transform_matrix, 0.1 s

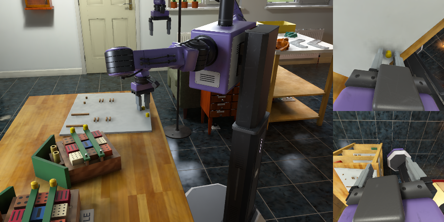R 529 -245 278, 0 0 -100, -62 -79 0, 94. L 343 202 24, 0 0 -100, -39 -92 0, 32. Base. Camera -406 1239 596, 47 -78 -42, -86 -52 0
right matrix: 0.786 -0.618 -0.001 0.529 -0.618 -0.786 0.002 -0.245 -0.002 -0.001 -1.000 0.278; gripper: 0.094
left matrix: 0.919 -0.394 -0.001 0.343 -0.394 -0.919 0.003 0.202 -0.002 -0.003 -1.000 0.024; gripper: 0.032
base: 0.000 0.000 0.000

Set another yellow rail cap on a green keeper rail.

right matrix: 0.786 -0.618 -0.001 0.529 -0.618 -0.786 0.002 -0.244 -0.002 -0.001 -1.000 0.278
left matrix: 0.919 -0.394 0.000 0.343 -0.394 -0.919 0.003 0.202 -0.001 -0.003 -1.000 0.024; gripper: 0.000
base: 0.000 0.000 -0.001
